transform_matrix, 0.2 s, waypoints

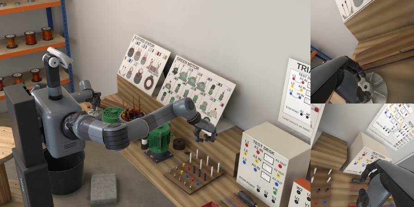R 564 -474 293, -1 -1 -100, 88 -47 0, 6, tips 17 31 108, 25 62 109, 6 44 75, -13 40 66. L 450 512 39, -1 0 -100, -69 -72 1, 37, tips 16 -20 124, 26 -73 125, 6 -73 124, -13 -41 67. Base. Camera -402 -1595 1292, 46 74 -48, 85 -53 0
right matrix: 0.466 0.885 -0.010 0.564 0.884 -0.466 -0.012 -0.474 -0.015 -0.003 -1.000 0.293; gripper: 0.006; thumb: 0.017 0.031 0.108; index: 0.025 0.062 0.109; middle: 0.006 0.044 0.075; ring: -0.013 0.040 0.066
left matrix: 0.723 -0.691 -0.009 0.450 -0.691 -0.723 -0.005 0.512 -0.003 0.010 -1.000 0.039; gripper: 0.037; thumb: 0.016 -0.020 0.124; index: 0.026 -0.073 0.125; middle: 0.006 -0.073 0.124; ring: -0.013 -0.041 0.067
base: 0.000 0.000 0.000

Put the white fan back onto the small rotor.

right matrix: 0.467 0.884 -0.010 0.564 0.884 -0.467 -0.012 -0.475 -0.015 -0.003 -1.000 0.293; index: 0.025 0.063 0.109
left matrix: 0.723 -0.691 -0.008 0.450 -0.691 -0.723 -0.004 0.512 -0.003 0.008 -1.000 0.029; gripper: 0.036; thumb: 0.017 -0.020 0.124; middle: 0.006 -0.072 0.124; ring: -0.013 -0.040 0.067
